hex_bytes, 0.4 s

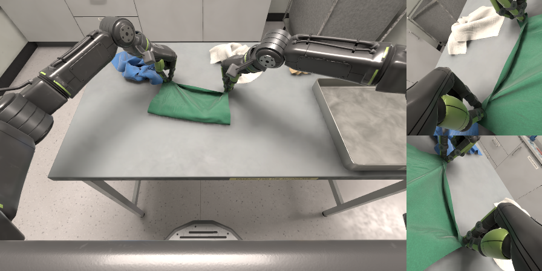R 86 469 478, 0 100 1, -58 -1 82, 0, tips 15 46 125, 25 48 125, 6 46 124, -10 43 56, -22 42 51. L -119 472 528, 1 100 0, -77 1 -64, 0, tips 14 -38 124, 17 -50 125, 6 -45 62, -10 -43 56, -22 -42 51. Base. Head 0 58. Camera 1325, 0 85 53, 100 0 0

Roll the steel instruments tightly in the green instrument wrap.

7FC8088A3800800800FF480080080080080080080080080080080080080080080080180289E800800800FFF800800800800800800800800800800800800800800800800800800800800
